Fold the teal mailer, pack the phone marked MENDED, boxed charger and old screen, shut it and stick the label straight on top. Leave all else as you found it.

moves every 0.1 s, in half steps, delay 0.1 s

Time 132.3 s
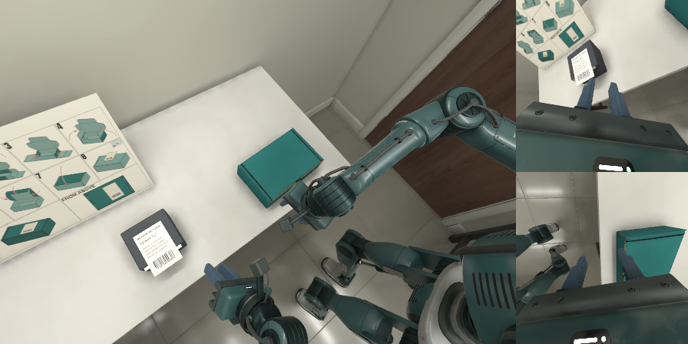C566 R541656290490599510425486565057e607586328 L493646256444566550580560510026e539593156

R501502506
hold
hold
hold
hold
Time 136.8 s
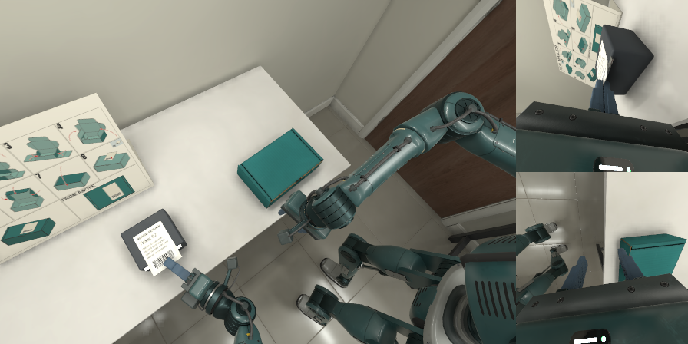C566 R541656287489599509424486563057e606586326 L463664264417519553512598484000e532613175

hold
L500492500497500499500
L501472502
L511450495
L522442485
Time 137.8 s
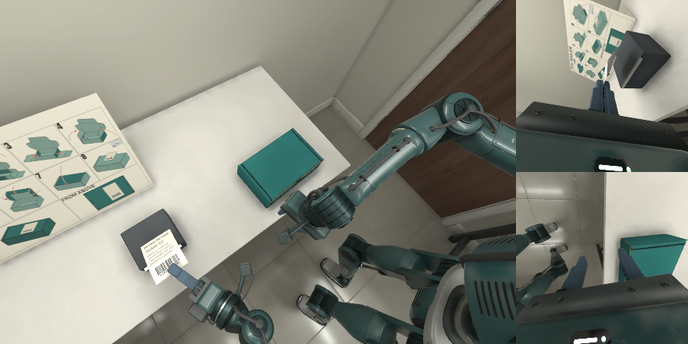C566 R540657287489599509424486563057e606586326 L471645259417520552513598483000e535604164

hold
L500500500
hold
R500498504498502501460 L504500505
R501496526491510504460 L524502524501500502500e491502518
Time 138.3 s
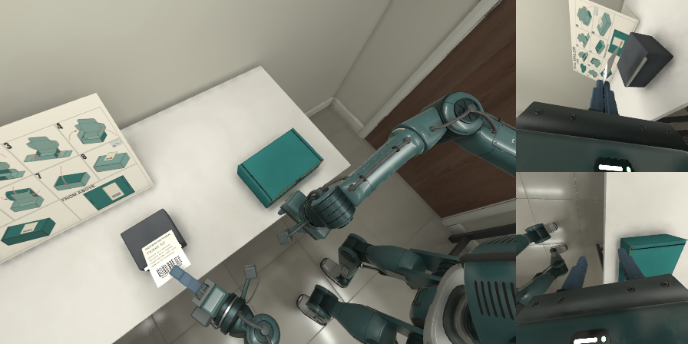C566 R540657287489599509424486563057e606586326 L472642258417520552513598483000e536602161

R504492551483520506460 L546504547503500501500e483508534
R506490565478526506460 L566504566
R506488565477528507465 L574506574501498502500
R505488562477526508500 L577506575501498502500
R505490564477526508500 L578506576
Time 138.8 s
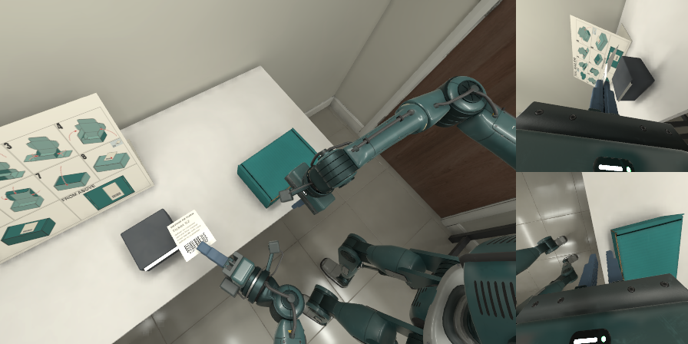C566 R541654302485599496439494579013e614587338 L487643272417518552512598484000e532606171

R505488564477526508500 L578506578503500501500e485532582
R505488564479526507500 L579508576e490532588
R503488563479526507500 L577506575501498502500e497534592
R503488563477526508500 L577506575501498502500e503534596
R504490565477526508500 L578506576503500501500
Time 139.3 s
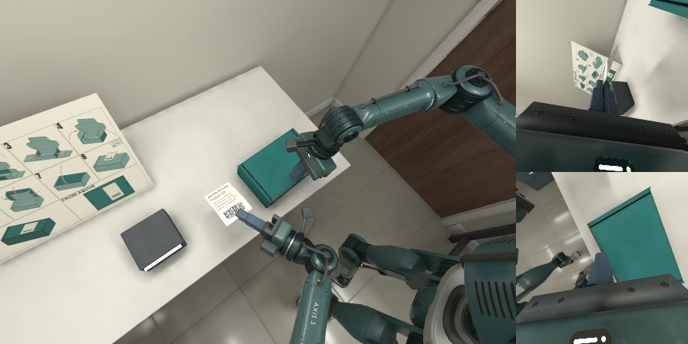C566 R542651319475595481460507591000e627591350 L507644292416517551511598486000e528615193

R504490565477526507500 L578506576503500501500
R505488564478526506500 L578506576
R504488565479526507500e539508522 L578506576501500502500e533528599
R504488565479528507500 L579508576501500502500e539524599
R504488565477528508500 L577506575e547522595
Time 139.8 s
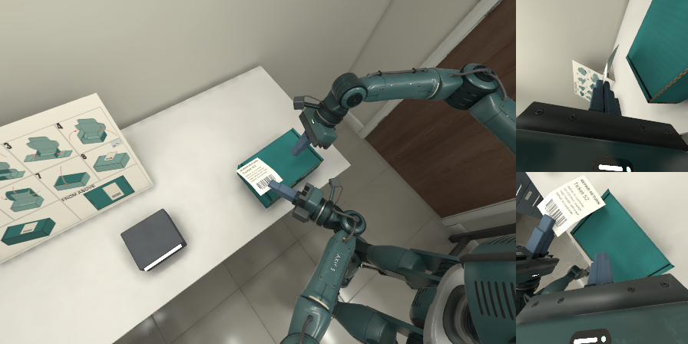C566 R544648336463588470481524595000e638594358 L528646312415515551510599487000e534624218

R504488565477526508500 L575506571503500501500e551520586
R504488565479526507500 L572504568e555516580
R505488562479526507500 L561506560503500501500e553512566
R504490556481524507500 L549504548e544508552
R501494535489514505500 L528502527500500500500
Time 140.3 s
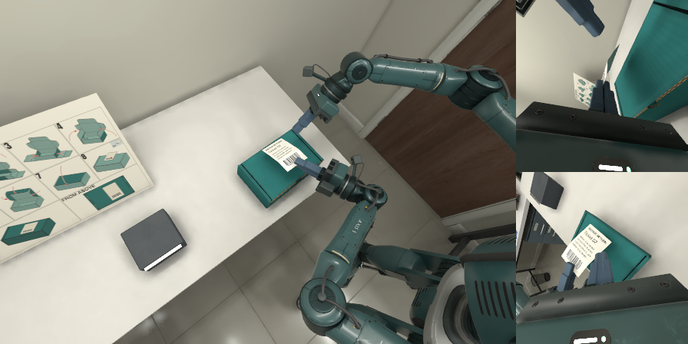C566 R545645353449578464502542590000e647598361 L546647330415513551509599489000e547628240

R499498512
R498498501500500500500 L497500499
hold
hold
hold
L500500500
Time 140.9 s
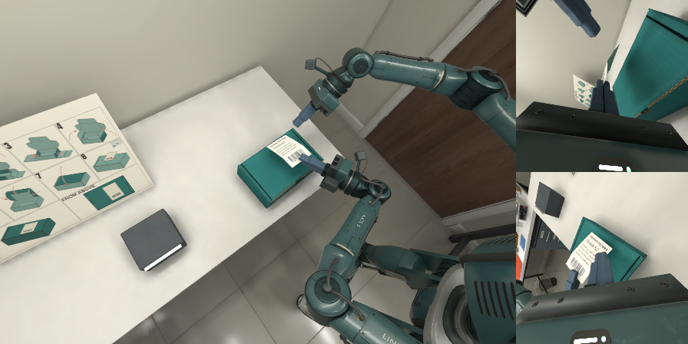C566 R545645356447577464505545589000e648599362 L549648332415513551509599489000e551629244

R501502497
hold
hold
hold
L506516504500496500500
R497502499 L511530506500494500500
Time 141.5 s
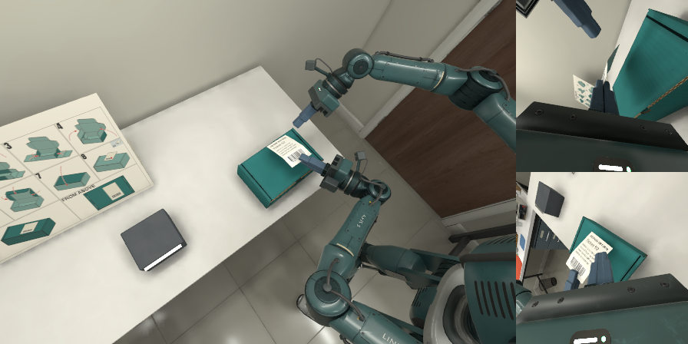C566 R545645356447577464505545589000e648599362 L549648332415513551509599489000e551629244

R484520490 L512538507500494500500
R470540479500498500500 L508540503
R460554470 L506540499500498500500
R460558472500498500500 L504540498
R472558478500498500500 L504534498
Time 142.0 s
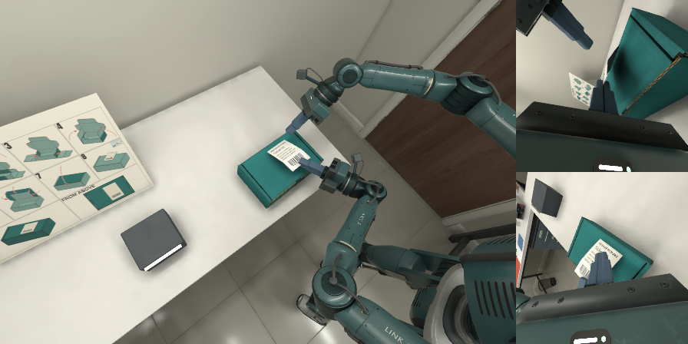C566 R539654351447577463504545589000e640604357 L551658333413513547509599489000e557634246

R484554490 L503528496
R492544497 L501516497
R497532499
R500518500
R500504500 L502500499500500500512
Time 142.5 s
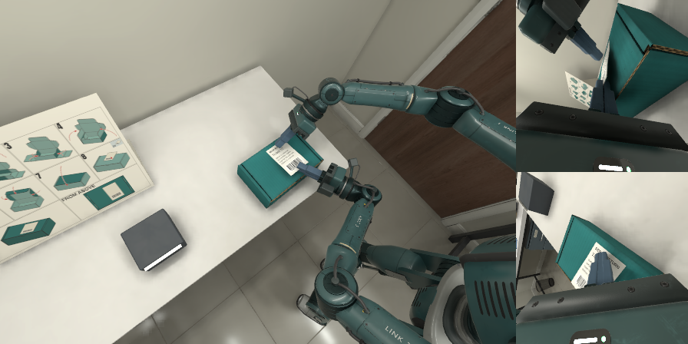C566 R536665349448577463504546589000e637609354 L551663333413513547509599490000e559636246

R503490496
R507482492e511484510
R519484480e524484518
R527496468e535492519 L504502498
R525514473e526504512 L523502487
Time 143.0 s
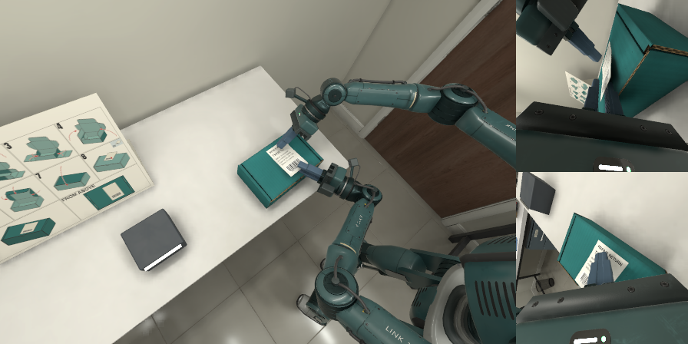C566 R537663347448577463504545589000e639607356 L551662333413513547509599490012e559636246

R512522488 L545500474500500500540
R505518496 L562490467499502498540e507508501
R501504497 L565478463500500500540e506502504
R501490497 L557470467498500501539
R504480494 L545462474e511508499
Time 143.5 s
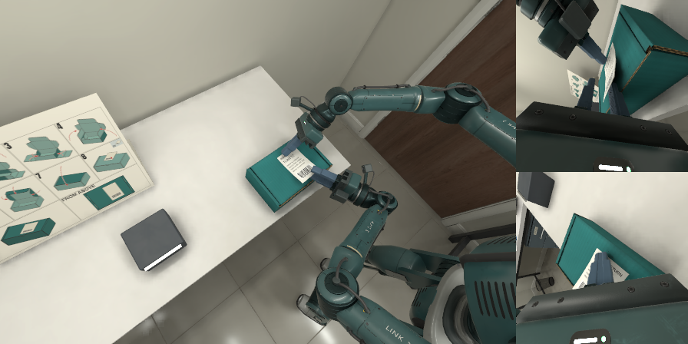C566 R541666343448577463504545589000e643608358 L564660325413513547509599490035e560637246

R518482481 L534464482e513516494
R528496469 L526474486e515520491
R523512474 L516484492e511514495
R511522486
R503518496
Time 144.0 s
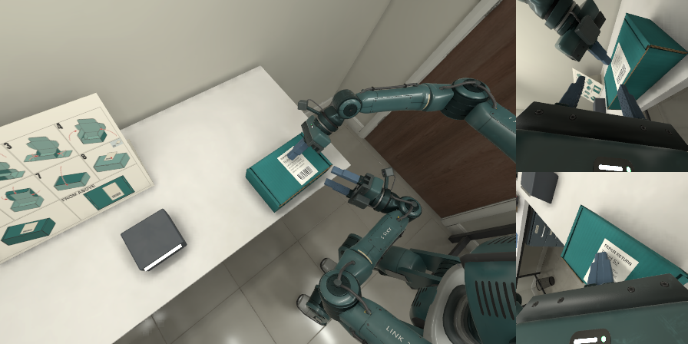C566 R545664338447577463504545589000e648607360 L571653321413513547509599489060e563641245

R500504500
R501488497
R506480493
R518482481
R527496468
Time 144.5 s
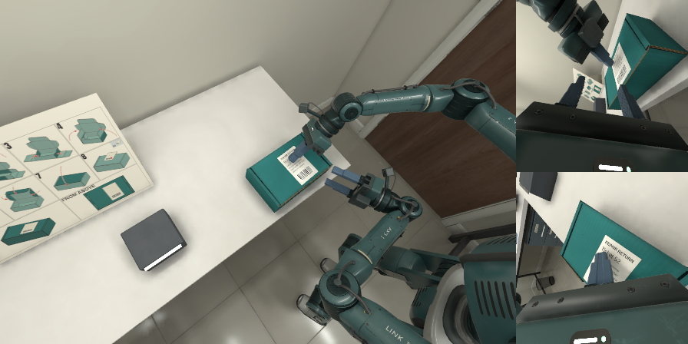C566 R546664337448577463504545589000e649607360 L571653322413513547509599489060e563641245

R522512472
R511522486
R503518496
R500504500
R503476501e500482504
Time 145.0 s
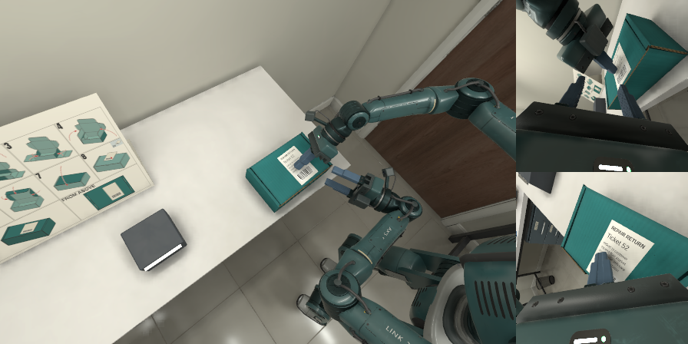C566 R550666332448577463504545589000e652608361 L571653322413513547509599489060e563641245

R505450502500500500540e509468509
R516432506500500500540
R528426509500500500540
R537428514498500501540
R537436514498500501540
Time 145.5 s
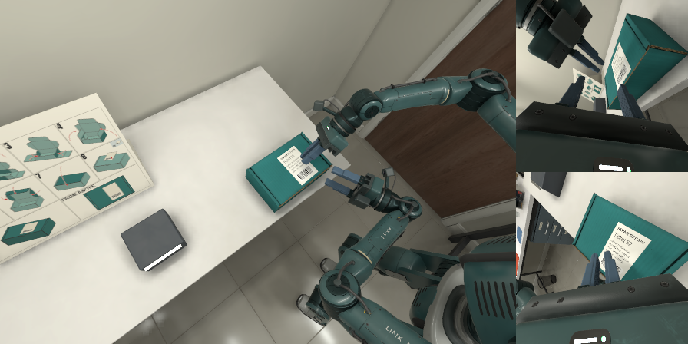C566 R553653333447577463504545589016e656601364 L571653322413513547509599489060e563641245

R535446513499500498535
R529456511
R518474505500498500500
hold
hold
